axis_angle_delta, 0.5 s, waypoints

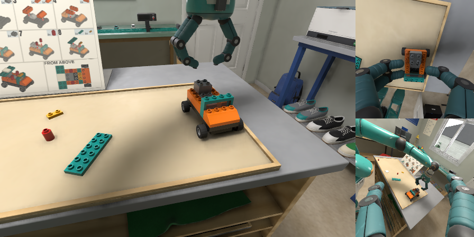R 290 -242 407, 45 86 -23, 84 -33 43, 126, tips 0 -75 146, 12 74 147, -12 74 147. L 563 -16 119, -2 2 -100, 38 -92 -2, 39, tips 0 29 130, 12 -27 130, -12 -27 131. Base. Head 5 35. Camera 195 8 239, 81 7 -58, 9 -100 0

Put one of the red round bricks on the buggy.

left position: 0.0 0.0 -0.1; gripper: 3.9; thumb: 0.0 0.0 0.0; index: 0.0 0.0 0.0; middle: 0.0 0.0 0.0
base: 0.4 -2.4 1.7
